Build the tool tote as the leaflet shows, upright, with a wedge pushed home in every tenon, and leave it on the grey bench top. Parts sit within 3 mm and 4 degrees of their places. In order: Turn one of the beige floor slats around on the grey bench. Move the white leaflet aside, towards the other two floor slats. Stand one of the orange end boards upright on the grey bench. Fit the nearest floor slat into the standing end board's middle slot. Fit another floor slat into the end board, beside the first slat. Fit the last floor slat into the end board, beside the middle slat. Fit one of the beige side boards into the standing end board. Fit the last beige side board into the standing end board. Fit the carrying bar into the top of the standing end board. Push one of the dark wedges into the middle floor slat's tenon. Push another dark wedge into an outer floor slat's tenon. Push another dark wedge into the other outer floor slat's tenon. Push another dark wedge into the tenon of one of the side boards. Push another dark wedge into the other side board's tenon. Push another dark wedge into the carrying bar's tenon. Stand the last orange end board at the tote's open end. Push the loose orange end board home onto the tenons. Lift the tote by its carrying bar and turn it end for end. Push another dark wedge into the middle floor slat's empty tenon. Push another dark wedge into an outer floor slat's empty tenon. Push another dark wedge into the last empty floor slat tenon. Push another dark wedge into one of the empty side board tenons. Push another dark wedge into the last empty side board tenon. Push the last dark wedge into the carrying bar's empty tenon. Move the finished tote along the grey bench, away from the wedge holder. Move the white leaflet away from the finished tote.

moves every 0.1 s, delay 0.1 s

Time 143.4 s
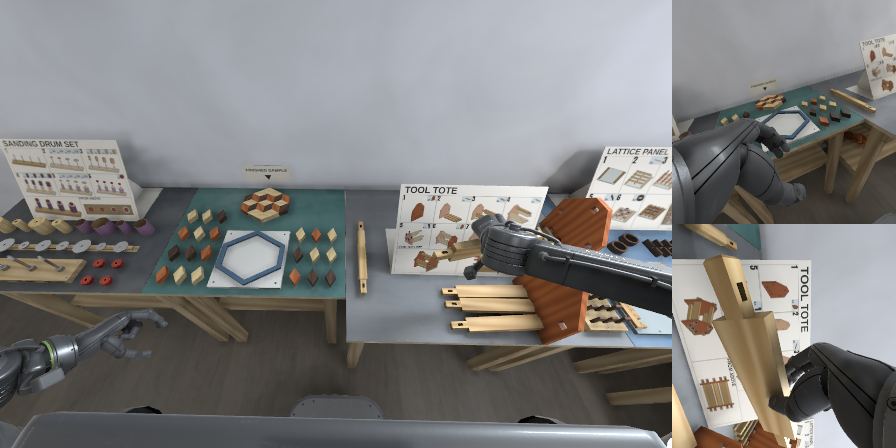C550 R597619338566574512482500598013t513526604i520551605m506552605r492533550l483532546e626558264 L408628285551586499497500400042t513488605i520433605m505433605r492466555l482467550e380544206

R517563499500514500500
R515558499500512500500
R512550499e486522514
R509542499e489517510
R505527499
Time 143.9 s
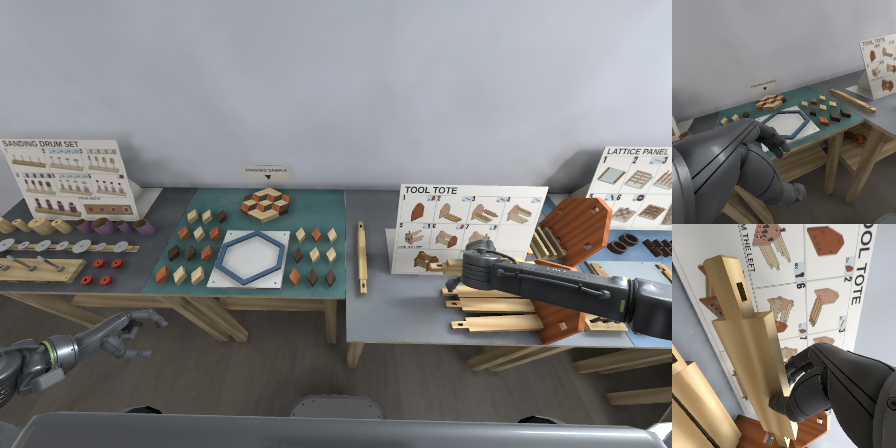C550 R604644337567574499500501600013t513526604i520551605m506552605r492533550l483532546e620569271 L408628285551586499497500400042t513488605i520433605m505433605r492466555l482467550e380544205

hold
hold
hold
R500500499
hold
